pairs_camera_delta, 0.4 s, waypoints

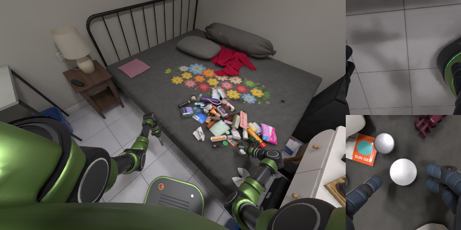R 534 265 882, 20 25 95, 85 44 -30, 57, tips 0 -37 145, 12 37 146, -12 37 146. L -128 192 1027, 1 53 85, 53 71 -45, 126, tips 0 75 145, 12 -74 147, -12 -74 147. Base. Camera 947, 0 -57 -82

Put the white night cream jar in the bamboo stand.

R: position x=+4 y=+17 z=+36 rotation rx=-0.5 ry=-0.2 rz=+0.1 grip=+1 thumb thumb_x=+0 thumb_y=+0 thumb_z=+0 index index_x=+0 index_y=+0 index_z=+0 middle middle_x=+0 middle_y=+0 middle_z=+0 | L: position x=+0 y=+0 z=+0 rotation rx=+0.1 ry=+0.0 rz=+0.0 | base forward=+0 left=+0 turn_left=+0.0
